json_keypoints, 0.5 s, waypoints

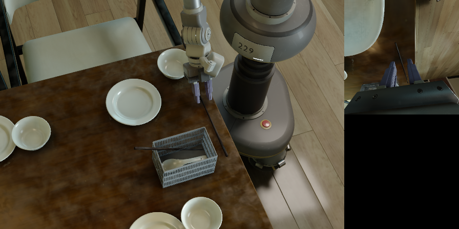R 410 -70 26, 34 33 -88, -70 71 0, 30. Camera 1386 217 1563, -48 -19 -85, -43 90 4
{"arm": {"points": [369.5, -109.4, 131.8, 427.6, -87.9, 25.9, 392.4, -52.0, 25.9]}}

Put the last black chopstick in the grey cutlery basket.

{"arm": {"points": [370.8, -109.4, 122.8, 418.0, -76.8, 17.0, 403.7, -62.4, 17.0]}}
